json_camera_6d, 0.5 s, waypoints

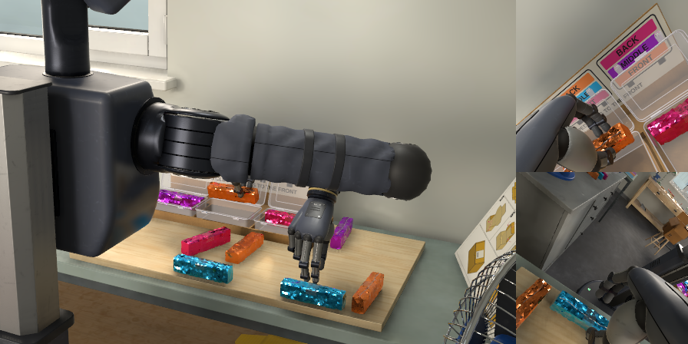R 114 192 1405, -3 95 31, -39 27 -88, 44, tips 15 17 124, 24 76 125, 6 76 125, -10 40 66, -21 40 59. L -36 39 1771, 9 79 60, -39 59 -71, 22, tips 15 -28 124, 23 -65 126, 6 -65 126, -10 -42 56, -22 -42 51. Base. Camera 701, 4 -95 -31
{"right": {"position": [0.114, 0.192, 1.405], "rotation": [0.921, 0.150, -0.359, -0.388, 0.271, -0.881], "gripper": 0.044, "thumb": [0.015, 0.017, 0.124], "index": [0.024, 0.076, 0.125], "middle": [0.006, 0.076, 0.125], "ring": [-0.010, 0.040, 0.066], "little": [-0.021, 0.040, 0.059]}, "left": {"position": [-0.036, 0.039, 1.771], "rotation": [0.918, 0.164, -0.361, -0.385, 0.585, -0.713], "gripper": 0.022, "thumb": [0.015, -0.028, 0.124], "index": [0.023, -0.065, 0.126], "middle": [0.006, -0.065, 0.126], "ring": [-0.010, -0.042, 0.056], "little": [-0.022, -0.042, 0.051]}, "base": [0.000, 0.000, 0.000]}

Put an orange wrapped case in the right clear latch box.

{"right": {"position": [0.114, 0.192, 1.405], "rotation": [0.921, 0.150, -0.359, -0.388, 0.271, -0.881], "gripper": 0.043, "thumb": [0.015, 0.017, 0.124], "index": [0.024, 0.075, 0.125], "middle": [0.006, 0.076, 0.125], "ring": [-0.010, 0.040, 0.066], "little": [-0.021, 0.040, 0.059]}, "left": {"position": [-0.037, 0.073, 1.782], "rotation": [0.917, 0.185, -0.354, -0.391, 0.597, -0.700], "gripper": 0.007, "thumb": [0.016, -0.038, 0.122], "index": [0.023, -0.061, 0.124], "middle": [0.006, -0.059, 0.123], "ring": [-0.010, -0.042, 0.056], "little": [-0.021, -0.042, 0.051]}, "base": [0.000, 0.000, 0.000]}
